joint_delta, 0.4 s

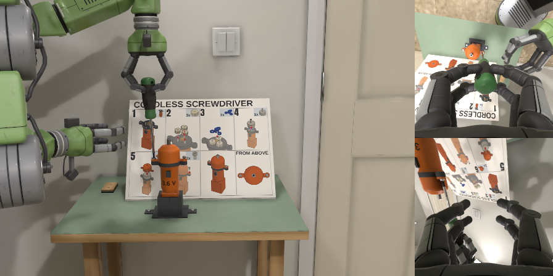R joints -57 -22 0 112 76 67 160, 447 -21 204, 100 0 -6, 0 100 0, 47, tips 18 -32 147, 18 32 147, -18 32 147, -18 -32 147. L joints -36 20 77 16 121 147 108, 498 -108 311, 0 -1 -100, -66 75 0, 10, tips 19 15 131, 18 -11 132, -18 -12 131, -18 10 133. Torso joints 756. Base. Camera -253 -808 418, 80 56 -21, 57 -82 -1

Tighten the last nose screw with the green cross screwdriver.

Rt500500500i500500500m500500500r500500500 L499504501500490512516490t499486490i501523480m501516492r501481488 B500500500
